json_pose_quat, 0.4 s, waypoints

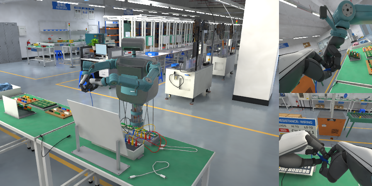R 627 6 358, -10 58 -81, 91 -26 -31, 0, tips 18 36 105, 19 56 107, 6 45 63. L 635 15 380, 6 -63 -78, -61 59 -53, 0, tips 16 -35 124, 17 -57 125, 6 -43 73. Base. Camera 1742 1244 832, -79 -55 -28, -57 82 1
{"right": {"position": [0.627, 0.006, 0.358], "rotation": [0.285, -0.784, -0.536, -0.128], "gripper": 0.000, "thumb": [0.018, 0.036, 0.105], "index": [0.019, 0.056, 0.107], "middle": [0.006, 0.045, 0.063]}, "left": {"position": [0.635, 0.015, 0.380], "rotation": [0.080, 0.314, -0.889, 0.324], "gripper": 0.000, "thumb": [0.016, -0.035, 0.124], "index": [0.017, -0.057, 0.125], "middle": [0.006, -0.043, 0.073]}, "base": [0.000, 0.000, 0.000]}

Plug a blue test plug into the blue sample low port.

{"right": {"position": [0.628, 0.006, 0.358], "thumb": [0.021, 0.051, 0.097], "index": [0.022, 0.041, 0.097]}, "left": {"thumb": [0.018, -0.059, 0.114], "index": [0.021, -0.032, 0.114], "middle": [0.006, -0.043, 0.067]}}
